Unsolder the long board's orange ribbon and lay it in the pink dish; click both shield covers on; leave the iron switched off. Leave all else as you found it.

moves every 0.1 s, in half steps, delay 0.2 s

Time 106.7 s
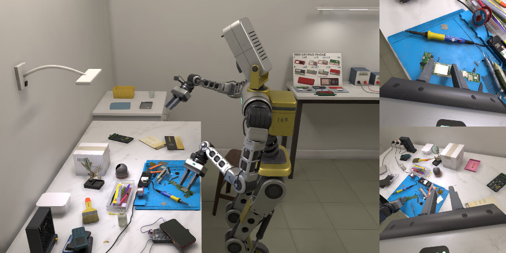C523 R473669714434557452441500581030e570663770 L495735622449571451430500572041e563709589

L494502500518500481500
L496504499522500476500e509502516
L494504498524500477500
L496506500521500478500
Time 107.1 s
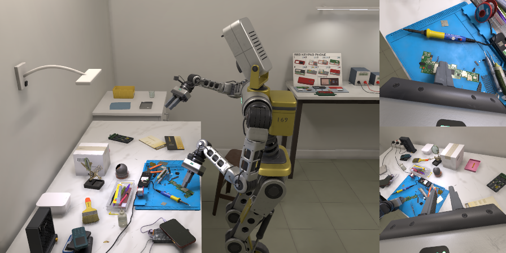C523 R473669714434557452441500581030e570662770 L495736622456579457430500572000e563709591

L496510500514500486500
L500514500507500494500
L503514499
L500508500
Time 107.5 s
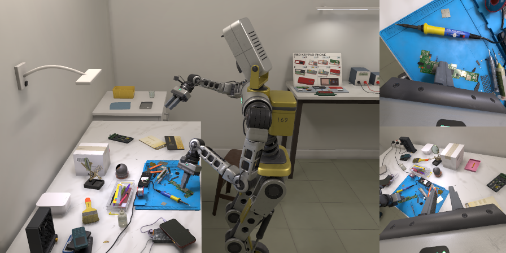C523 R473669714434557452441500581030e570663770 L494737622469590470430500572000e563709593

L498504499
hold
hold
L501506498509500510500
L501506496519500518500
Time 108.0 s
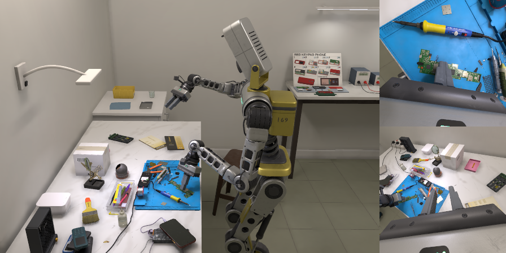C523 R473669714434557452441500581030e570663770 L494738622469591471430500572000e563709593

L502506494515498512500
L502508494507500505500
L502510494
hold
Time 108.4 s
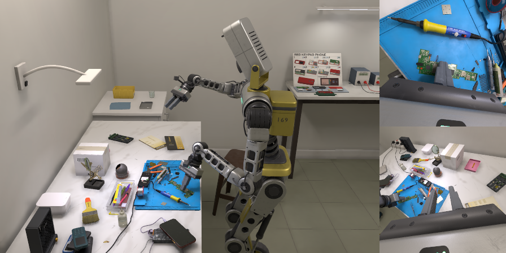C523 R473669714434557452441500581030e570663770 L494738621461590479431487571000e568709589

L503512497
L502514501
L502514505
L502516507
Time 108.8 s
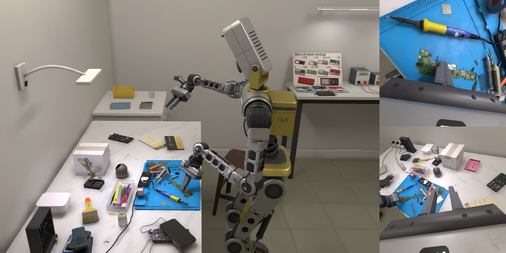C523 R473669714434557452441500581030e570663770 L494739621460589480431485571000e569709588

hold
L502514505499500497500
L504518501497500492500
L504520500492500488500
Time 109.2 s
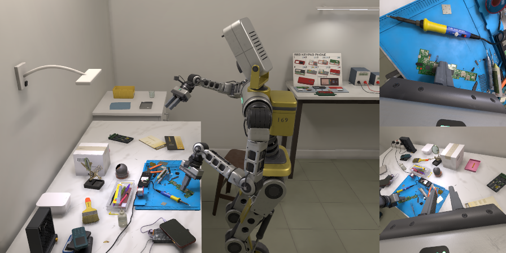C523 R473669714434557452441500581030e570663770 L494739621460589478431486571000e569709589

L505524498489500485500
L507528498487500484500
L507532498492500488500
L508536497
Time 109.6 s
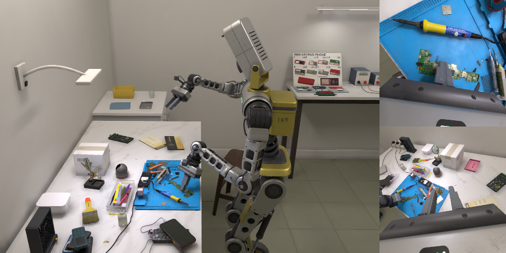C523 R473669714434557452441500581030e570663770 L494739622466590471430497571000e564709592

hold
hold
L507526498
L505512498
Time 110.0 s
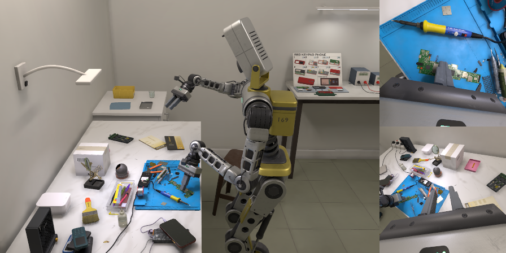C523 R473669714434557452441500581030e570663770 L494739622467589470430498571000e564709592

L503492497500504494500e501500503
L500470494499508497535
L492456488499514504500
L486462480500522506500
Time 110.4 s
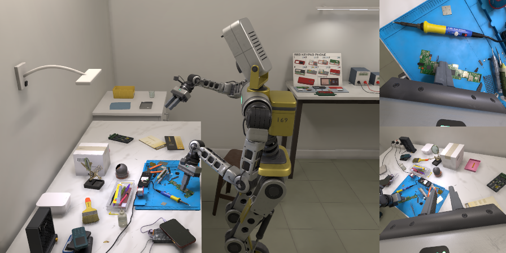C523 R473669714434557452441500581030e570663770 L494736621468590471432500573000e563709592

L482476474499528508500
L478486474498532510500
L473492477498532510500
L467498479498532510500
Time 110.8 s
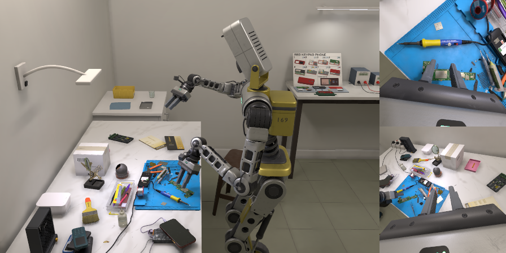C523 R473669714434557452441500581030e570663770 L490730616457588478448497586035e563708582

L465504480498532512500
L464506478498532512500
L468506473498534510500
L473508470498534510500e511478438
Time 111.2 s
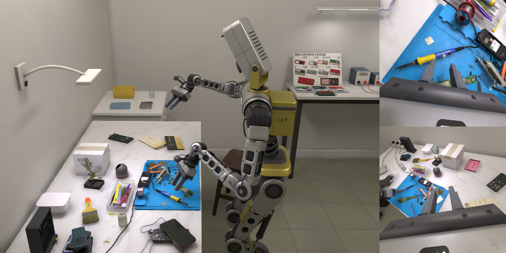C523 R473669714434557452441500581030e570663770 L482730611446583488471495596035e562706570

L480508469498532510500e515476437
L485506466498532510500e515470433
L488504463500532511500e516462429
L494502466500532511500e516456429
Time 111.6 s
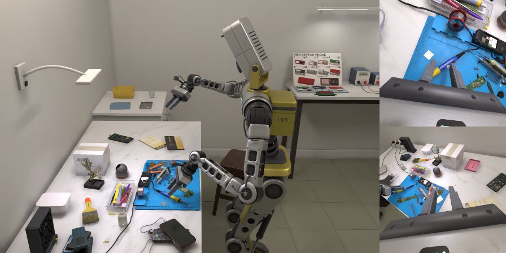C523 R473669714434557452441500581030e570663770 L478731604439579502497496600035e564700556

L500500466498534510500e516450431
L504498467498534510500
L509494471498530510500
L514492475499528508500
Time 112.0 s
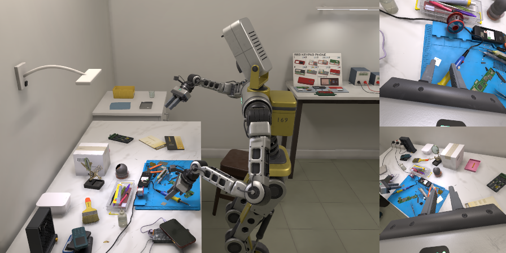C523 R473669714434557452441500581030e570663770 L477731596435574517523497597035e568689540

L513490483500522506500
L508492490500514504500
L503496497499506502500
hold
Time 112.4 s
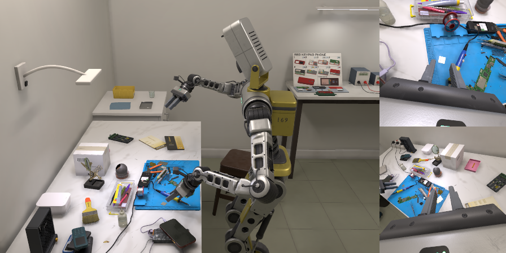C523 R473669714434557452441500581030e570663770 L480730593435571527538499593035e569680532

hold
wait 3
L501502498
hold
L501502498
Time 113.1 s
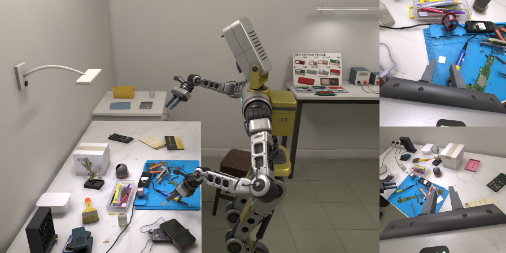C523 R473669714434557452441500581030e570663770 L480729592435571528539500592035e569678530

hold
hold
L490508505500502500490
L479518511
L466526515
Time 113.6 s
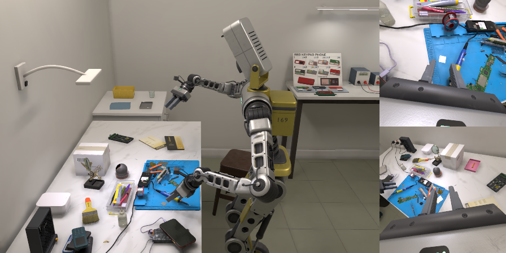C523 R473669714434557452441500581030e570663770 L480730592435571528539500592035e569678531

L463532518
L471532515499500502500e473518520
L484526509
L492518503
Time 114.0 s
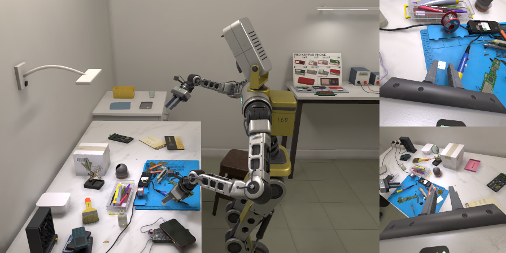C523 R473669714434557452441500581030e570663770 L473735595435571528540500592025e564683535

L499510502
L500508500
hold
hold
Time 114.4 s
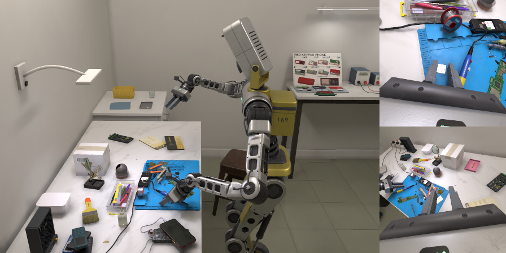C523 R473669714434557452441500581030e570662770 L471739596434570528540501592025e562685537

L500504500
L500502500501500498497
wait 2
L499502502501502498497
hold
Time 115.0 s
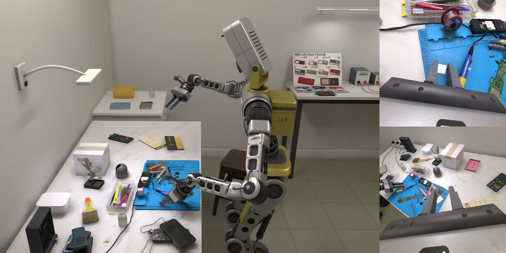C523 R473669714434557452441500581030e570663770 L471739596434570528540501592022e562685537

L500504500500500500497
hold
L501504498503500499497
hold
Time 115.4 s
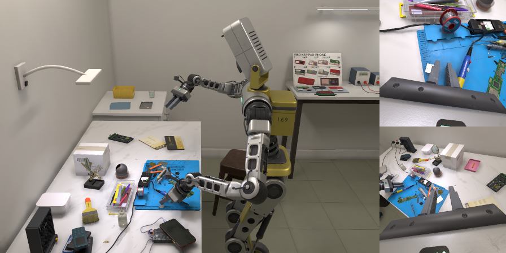C523 R473669714434557452441500581030e570663770 L471739597435570528540501591016e562685537

L502504501501500498497
hold
L502504501500500500497
hold
